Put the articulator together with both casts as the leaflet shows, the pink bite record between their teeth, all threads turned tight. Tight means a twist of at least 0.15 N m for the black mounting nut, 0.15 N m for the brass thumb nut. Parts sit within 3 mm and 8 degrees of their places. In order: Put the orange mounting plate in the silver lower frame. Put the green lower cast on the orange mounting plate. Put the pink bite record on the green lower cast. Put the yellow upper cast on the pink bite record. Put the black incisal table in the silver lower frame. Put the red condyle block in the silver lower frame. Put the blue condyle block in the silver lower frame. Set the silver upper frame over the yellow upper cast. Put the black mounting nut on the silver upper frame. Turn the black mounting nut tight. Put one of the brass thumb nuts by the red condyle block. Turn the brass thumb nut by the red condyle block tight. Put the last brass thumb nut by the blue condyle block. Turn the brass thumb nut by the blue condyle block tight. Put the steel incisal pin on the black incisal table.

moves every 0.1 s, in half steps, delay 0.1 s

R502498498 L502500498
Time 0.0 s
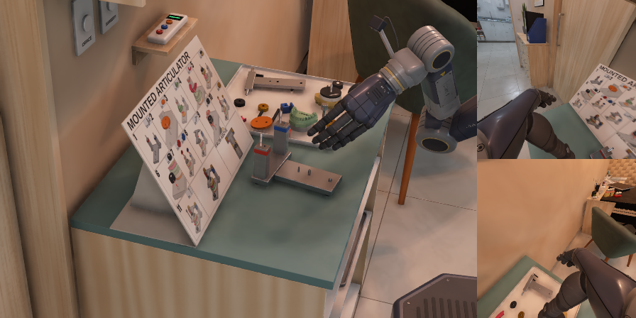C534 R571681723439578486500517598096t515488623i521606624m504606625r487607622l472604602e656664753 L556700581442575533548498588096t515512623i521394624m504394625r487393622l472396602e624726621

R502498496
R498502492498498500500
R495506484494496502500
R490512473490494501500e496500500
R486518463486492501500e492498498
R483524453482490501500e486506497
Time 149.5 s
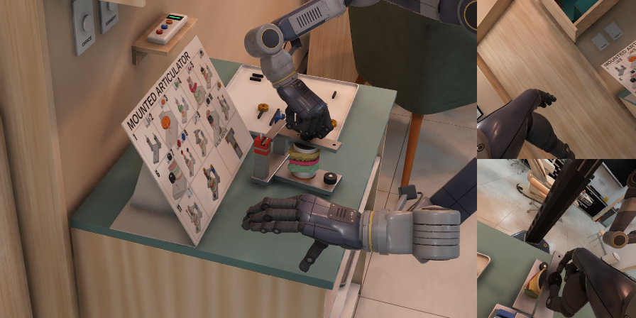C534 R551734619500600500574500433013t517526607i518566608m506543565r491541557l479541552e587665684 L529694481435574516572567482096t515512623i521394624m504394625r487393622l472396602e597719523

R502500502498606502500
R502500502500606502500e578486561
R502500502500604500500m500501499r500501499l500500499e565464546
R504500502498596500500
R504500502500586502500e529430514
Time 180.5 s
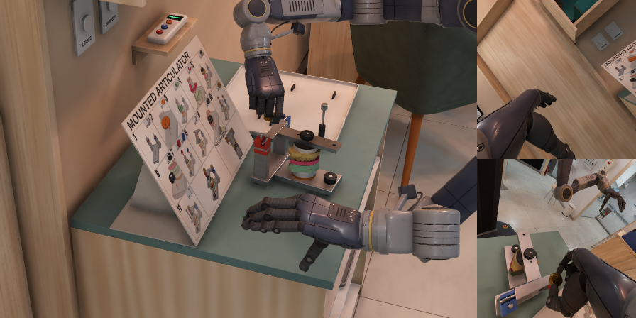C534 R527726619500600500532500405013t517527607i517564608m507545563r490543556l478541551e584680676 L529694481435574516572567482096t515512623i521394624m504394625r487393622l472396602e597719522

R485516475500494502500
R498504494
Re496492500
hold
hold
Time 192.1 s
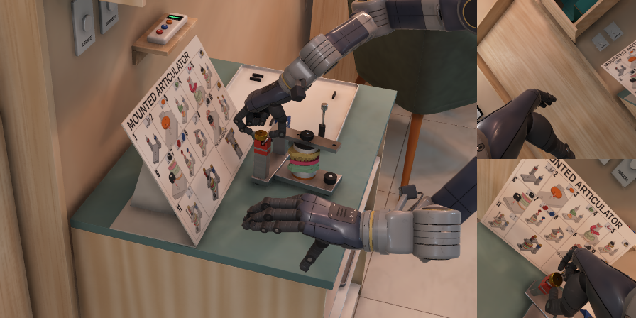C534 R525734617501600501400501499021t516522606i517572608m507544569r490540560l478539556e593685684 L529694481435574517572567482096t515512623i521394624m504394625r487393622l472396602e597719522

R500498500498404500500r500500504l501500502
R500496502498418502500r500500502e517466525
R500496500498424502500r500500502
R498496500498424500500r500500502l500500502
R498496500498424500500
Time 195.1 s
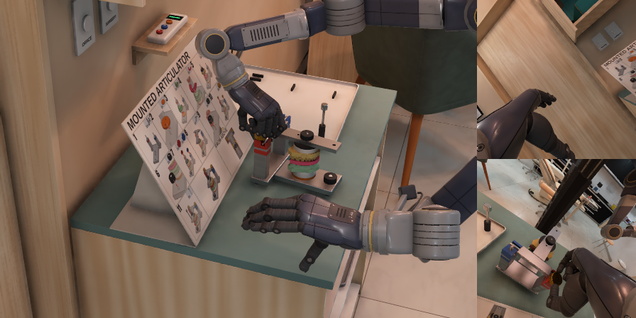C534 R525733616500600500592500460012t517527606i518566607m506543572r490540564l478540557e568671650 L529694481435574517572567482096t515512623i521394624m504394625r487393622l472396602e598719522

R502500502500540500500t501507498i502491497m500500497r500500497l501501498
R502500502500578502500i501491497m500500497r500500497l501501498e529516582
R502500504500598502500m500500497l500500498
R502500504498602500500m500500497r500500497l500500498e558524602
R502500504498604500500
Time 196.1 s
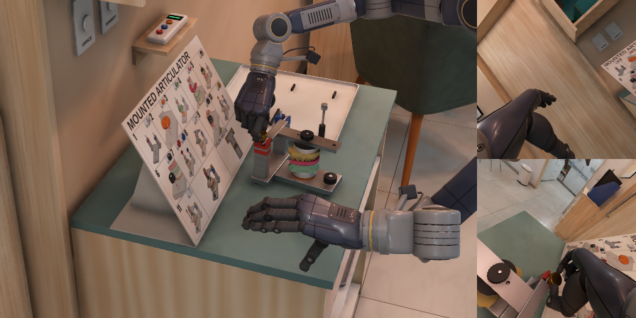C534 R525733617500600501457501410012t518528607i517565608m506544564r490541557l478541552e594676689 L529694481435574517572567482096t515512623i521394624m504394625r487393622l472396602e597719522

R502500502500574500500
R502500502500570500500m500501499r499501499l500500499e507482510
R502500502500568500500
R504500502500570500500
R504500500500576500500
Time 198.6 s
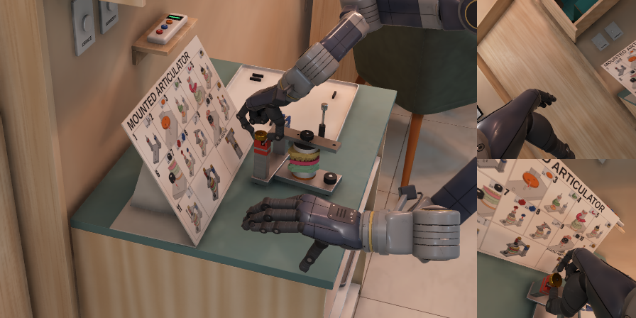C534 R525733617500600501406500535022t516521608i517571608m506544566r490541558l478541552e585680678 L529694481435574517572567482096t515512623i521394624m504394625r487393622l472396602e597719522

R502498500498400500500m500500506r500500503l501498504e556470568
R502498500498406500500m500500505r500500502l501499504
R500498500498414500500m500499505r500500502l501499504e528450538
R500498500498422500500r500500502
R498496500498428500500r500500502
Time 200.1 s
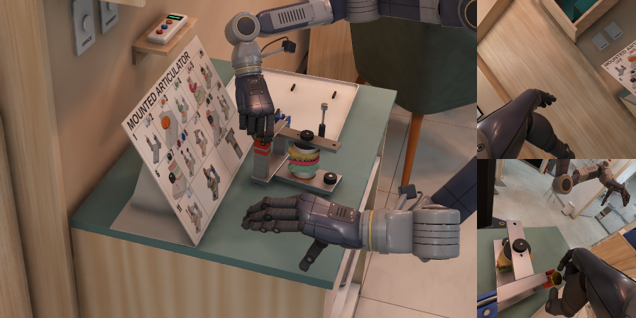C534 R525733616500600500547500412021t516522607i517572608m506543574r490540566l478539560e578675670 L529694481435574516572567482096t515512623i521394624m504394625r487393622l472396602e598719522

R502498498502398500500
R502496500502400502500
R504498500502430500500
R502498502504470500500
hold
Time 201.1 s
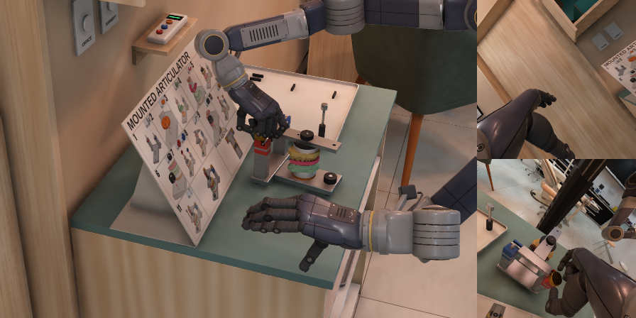C534 R525733616500600500593500463020t516522607i517571608m506543574r490540566l478539560e568670649 L529694481435574517572567482096t515512623i521394624m504394625r487393622l472396602e597719522

R504500502500502500500i500494500
Ri501494500
R504498502500502500500t500502500i500499499
Rt500499499i501497498
R502500502500502502500t500502498i501495497m500500498r500501498l501500498
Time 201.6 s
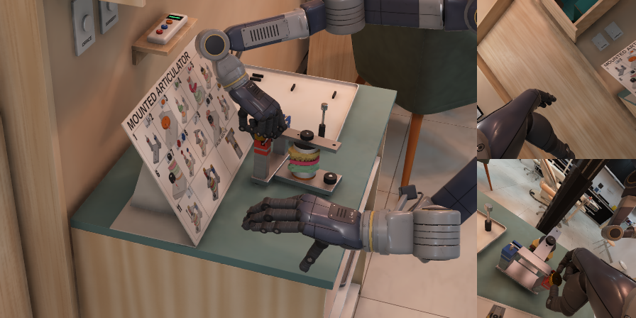C534 R525733616500600501592500461014t517526607i517566608m506543574r490540566l478539560e568670649 L529694481435574517572567482096t515512623i521394624m504394625r487393622l472396602e597719522

R502500500t501505497i502492496m500500497r500500497
R502498500500502500500t500504498i501493497m500500497l501500497
R502498502498510500500t500504499i501492497m500500497r500500497
R502498502498546500500m500500497r500500497l501500497e515508545
R502500502500586500500m500500497
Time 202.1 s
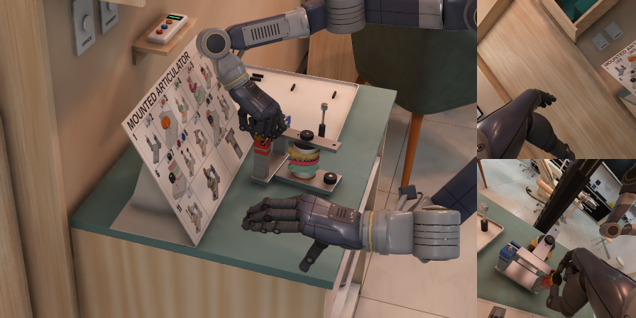C534 R525733616499600500585501448012t517527606i518565608m506543569r490540562l479539556e570671655 L529694481435574517572567482096t515512623i521394624m504394625r487393622l472396602e597719522

R502500502500604500500m500500497r500500497l500500498e550520605
R502500504498608500500t501504498m500500497l500500498
R502500504498610500500e568518598
R502500502500610500500m500500497r500501498l500501498
R502500502498606502500e568498574
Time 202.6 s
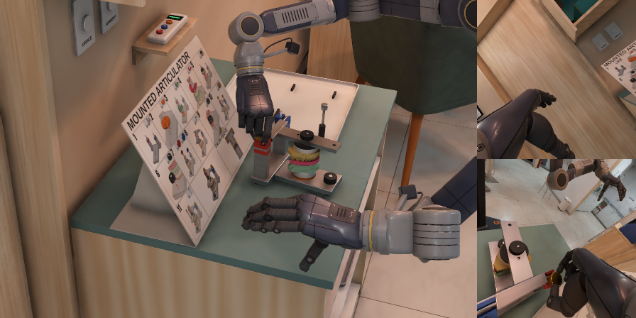C534 R525733616500600502502502400012t517527606i517565608m506543565r490540559l479539553e586675681 L529694481435574517572567482096t515512623i521394624m504394625r487393622l472396602e597719522

R502498502498602502500e548456559
R502498500498584502500m500501499r500501498l500501499e524420538
R502500500498566502500e501400514
R504500500500556500500
R504500500500552500500m500501499r499502499l500501499e485410481
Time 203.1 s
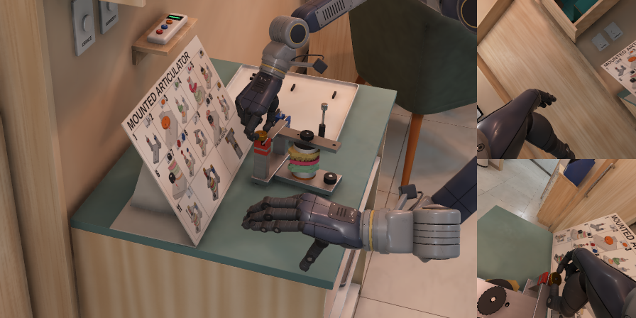C534 R525733617500600501434501425012t517527606i517565608m506544563r490541556l478541551e592656689 L529694481435574516572567482096t515512623i521394624m504394625r487393622l472396602e597719522

R504500500500548500500e478404465
R504500500500544500500
R504500500498542500500
R504500500498544500500e487492483
R504500500500544500500
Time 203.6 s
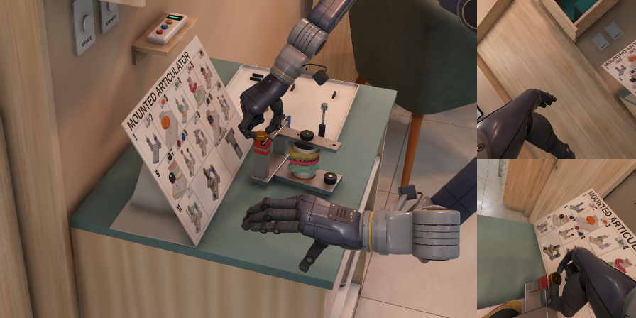C534 R525733617500600500409500458013t517528606i517565608m506545562r489543556l478542551e588640682 L529694481435574516572567482096t515512623i521394624m504394625r487393622l472396602e597719522

R504500500500560500500
R504500500500582500500e469544478
R502500500500598500500
R502500498500606500500e444534434
R502500498500610500500
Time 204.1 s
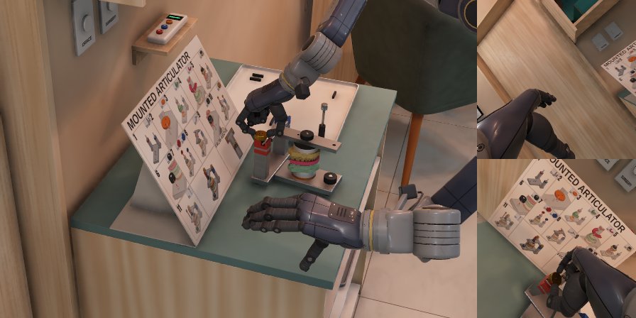C534 R525733617500600500405500532013t517527607i517565608m506545562r489543556l478542551e579649674 L530694481435574516572567482096t515512623i521394624m504394625r487393622l472396602e597719522

R502500498500610500500e447536415
R502500500500610500500
R502500500500608498500e465538422
R502500498500584498500
R502500500502542498500
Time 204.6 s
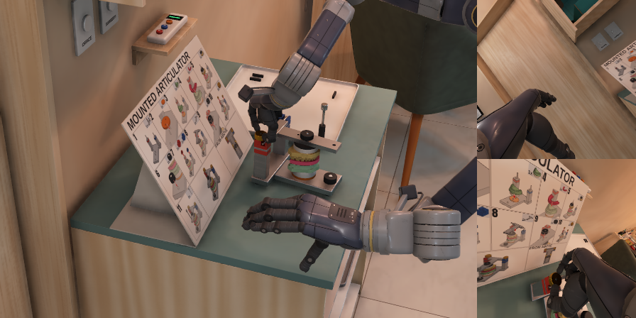C534 R526733617499600500470500595013t516527607i517565608m506545562r489543556l478542551e569658656 L529694481435574516572567482096t515512623i521394624m504394625r487393622l472396602e597719522

R502500500500512498500
hold
hold
Rt501502499i501496499
R502500500500496498500t499500500i500499500
R502500500500492498500t500498500i500502500
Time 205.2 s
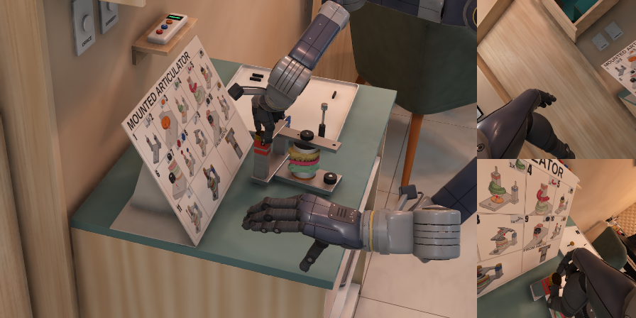C534 R526733617499600500475499597013t516527607i518565608m506545562r489543556l478542551e569658655 L529694481435574516572567482096t515512623i521394624m504394625r487393622l472396602e597719522

R502502500500482498500t500497500i500503499
R502502502498450498500t500495500i500504500
R502500502498418498500i499505500m500499503r500499502l500499501e523468555
R504498502500404500500t500498500m500499506r501497503l501498505
R504498502500402500500m500500507r500499505l500499504e538466568
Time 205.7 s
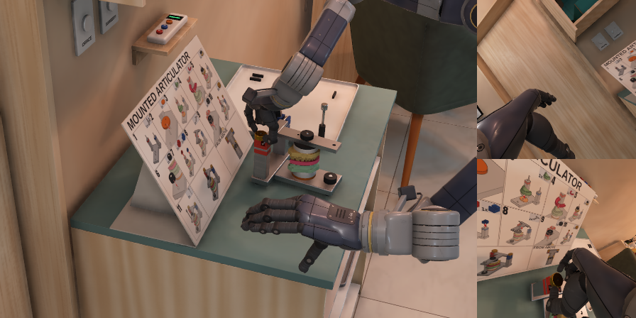C534 R525734617500600500434500575020t516522607i517571608m506544564r490542557l478541551e573653665 L529694481435574517572567482096t515512623i521394624m504394625r487393622l472396602e597719522

R502498502500402500500t501500500m500500506r500499503l501498504
R500498502500402500500m500500506r500501505l501499504e552474573
R500500500498400500500r500499505l501499504e550476561
R500498500498406500500r500499505
R500496502498442502500r500500502e525478522
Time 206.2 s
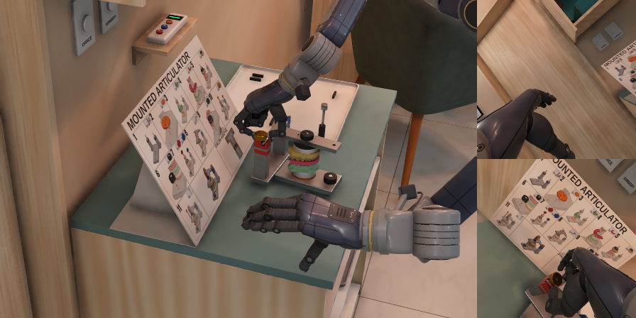C534 R525734617501600501400501492021t517522607i517572608m506544573r490541564l479539558e586645682 L529694481435574517572567482096t515512623i521394624m504394625r487393622l472396602e597719522

R500496502m500500501r500500501l500500501
hold
hold
hold
R502500500500500500500e505534514
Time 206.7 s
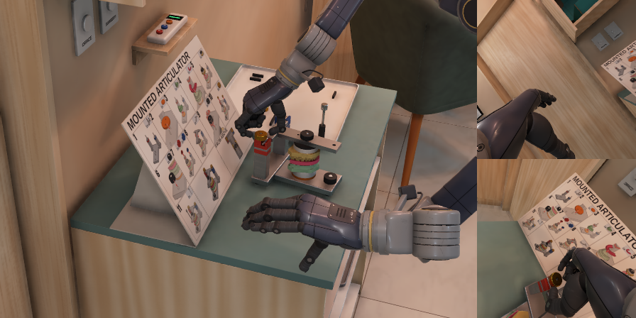C534 R525733617500600500403500475021t517522607i517572608m506544574r490540566l478539560e587644682 L529694481435574517572567482096t515512623i521394624m504394625r487393622l472396602e597719522

R502500500e512562527
Re516574527
Re517576521 Le498502502
Re519578517
Re517578509
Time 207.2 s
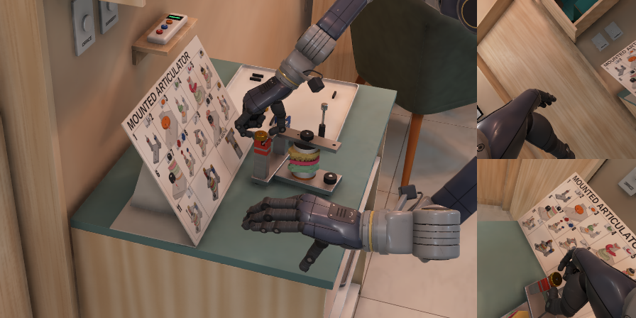C534 R525734617500600500403500475021t517522607i517572608m506544574r490540566l478539560e591662689 L529694481435574516572567482096t515512623i521394624m504394625r487393622l472396602e597719523

Re518578503
Re518578497
Re512550497
hold
hold
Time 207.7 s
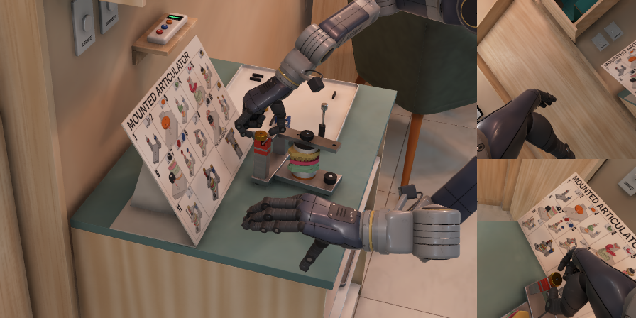C534 R525734617500600500403500475021t517522607i517572608m506544574r490540566l478539560e595677689 L529694481435574516572567482096t515512623i521394624m504394625r487393622l472396602e597719523

R502498500500498500500
R502498500500496500500
R502498500500492500500
R502500498500484500500
R502500498500462500500e502474508
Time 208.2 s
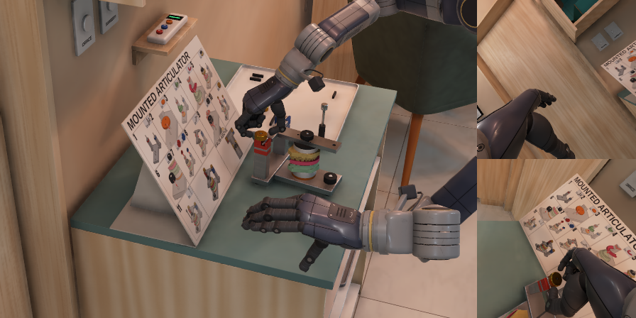C534 R525733617500600500404500471021t517522607i517572608m506544574r490540566l478539560e596676690 L529694481435574516572567482096t515512623i521394624m504394625r487393622l472396602e597719523

R502500500500442500500
R500498502500434500500
R500498500500432500500
R500496500498430500500
R502498498498428500500
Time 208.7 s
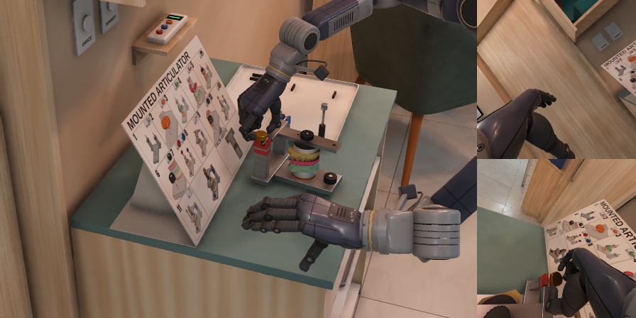C534 R525734617500600501434501425021t517522607i517572608m506544574r490540566l478539560e596674691 L529694481435574516572567482096t515512623i521394624m504394625r487393622l472396602e597719522

R502498498500422500500e470516470
R502500498500414500500
R502498498500406500500e443504442
R504500496500398500500
R502498498500394502500e425484411
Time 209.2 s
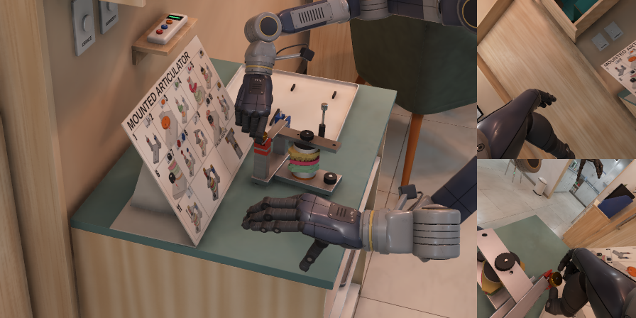C534 R525734616500600501508501400021t517522607i517572608m506544574r490540566l478539560e584677678 L529694481435574516572567482096t515512623i521394624m504394625r487393622l472396602e597719523

R502498498500392500500
R502498498502392500500
R504498498502392500500e445472378
R504498500502412500500
R502496502502454500500
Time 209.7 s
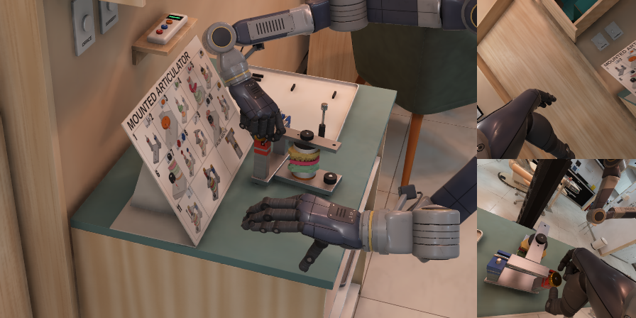C534 R525734615500600499588499452021t517522607i517572608m506544574r490540566l478539560e569671651 L529694481435574516572567482096t515512623i521394624m504394625r487393622l472396602e597719523

hold
hold
hold
hold
R504500500t500503500i500496500
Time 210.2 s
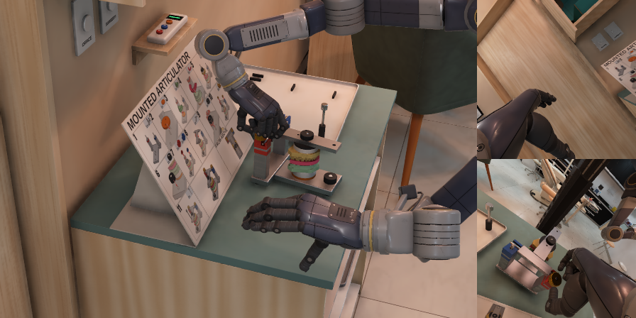C534 R525733616500600500593500463021t517522607i517572608m506544574r490540566l478539560e568671649 L529694481435574516572567482096t515512623i521394624m504394625r487393622l472396602e597719523

R504500502t501505500i501495500
R504500502500502502500i501495500
Ri501495500
R504500502500502500500i500495500
Rt499497499i500499499
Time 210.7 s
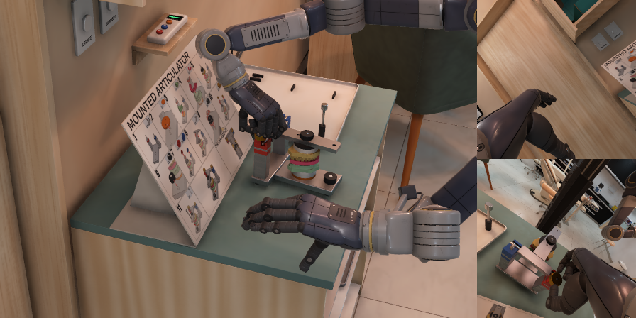C534 R525734616500600500592500462014t517527607i518566608m506544574r490540566l478539560e568671650 L529694481435574517572567482096t515512623i521394624m504394625r487393622l472396602e597719522

R502498500500502500500t499500499i500497498m500500499r500500499l500500499
Rt500504498i501495497m500500497r500500497l501500497
R502498500500502500500t500507498i501493497
R502500502500510500500t501505498m500500497r500500497l501501497
R502500502500546500500t501507498i502491497m500500497r500500497l501501497
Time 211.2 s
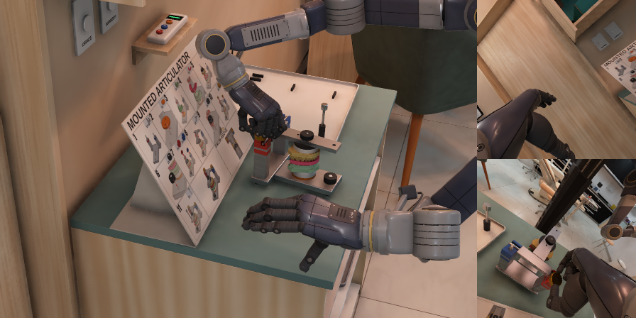C534 R525734616500600500591500459013t517527606i517565607m506544572r490540563l479539557e569671651 L529694481435574517572567482096t515512623i521394624m504394625r487393622l472396602e597719523

R502500502500582502500m500500497e531514586
R502500504500600502500m500500497r500500497l500500498
R502500504498606500500m500500497r500501497l500500498e560524604
R502500504498606500500
R502500504498606500500m500500497r500501498l500501498e571514586
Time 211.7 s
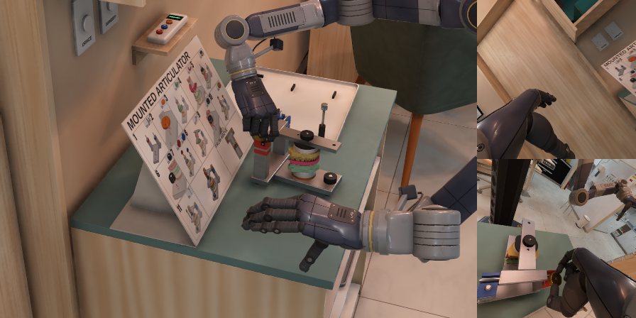C534 R525733616500600501534501406012t517528606i518565608m506544567r490541559l479540553e582676676 L529694481435574517572567482096t515512623i521394624m504394625r487393622l472396602e597719522

R502500502500604500500
R504500502500600500500m500500497r500501498
R504500502498588502500e543478545
R504500502500574502500m500501498l500501499
R504502502500566500500r499501499
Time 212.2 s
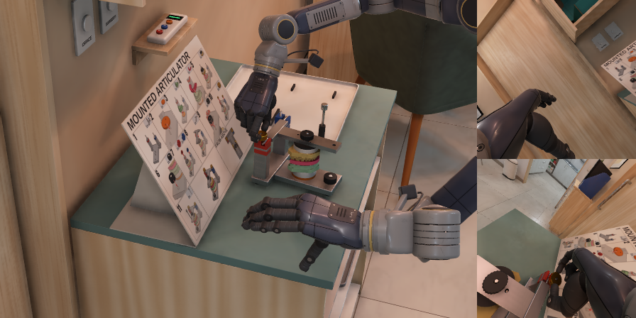C534 R525733617500600500448500415012t517528606i518565608m506544563r490542556l478541552e595672691 L529694481435574517572567482096t515512623i521394624m504394625r487393622l472396602e597719523

R504502502500566500500e504474508
R504502500500566500500
R504502500500564500500
R504502500502570500500
R504502500502582500500
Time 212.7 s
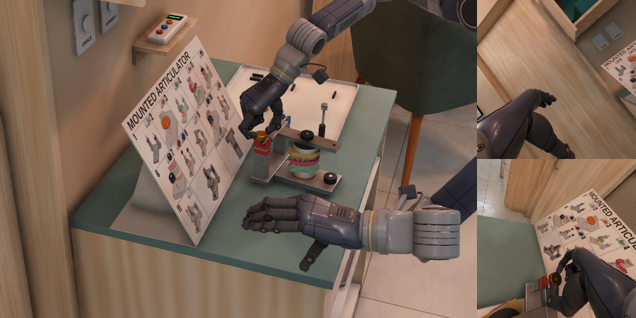C534 R525733617500600500408500460012t517528606i518565608m506545562r490543556l478542551e594669690 L529694481435574516572567482096t515512623i521394624m504394625r487393622l472396602e597719522

R504500500502592500500e459530457
R504500500502598500500
R502500500502602500500e439530422
R502500500502606500500
R502500500502606500500e446528407
